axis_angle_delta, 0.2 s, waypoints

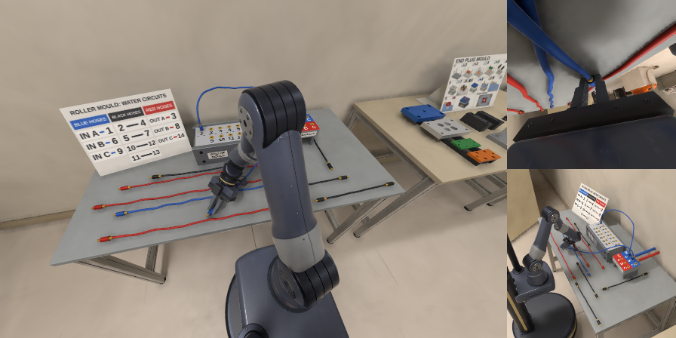R 340 234 816, -43 56 -71, -79 -61 0, 15. Base. Head -11 50. Camera 16 139 1425, 62 -13 -77, -20 -98 0

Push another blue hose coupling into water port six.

position: -0.1 0.0 0.5; rotation: -0.77 -0.24 0.60 0.5; gripper: 0.0
